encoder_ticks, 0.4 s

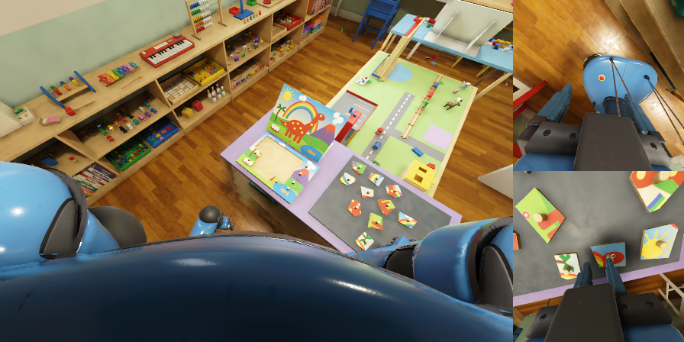R joints 73 -7 119 1 -113 -31, 169 -504 839, 1 1 -100, -66 -75 -1, 28. L joints -11 -34 119 0 -84 11, 216 190 727, 0 0 -100, 0 -100 0, 94. Torso joints 674. Base. Camera 93 6 1580, 46 5 -89, 11 -99 0
2881,1973,3406,2055,762,1691,28,1927,1656,3399,2048,1088,2169,94,674,0,0,2048

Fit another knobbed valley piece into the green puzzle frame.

2918,1993,3385,2047,765,1634,28,1926,1657,3399,2048,1088,2170,94,674,0,0,2048
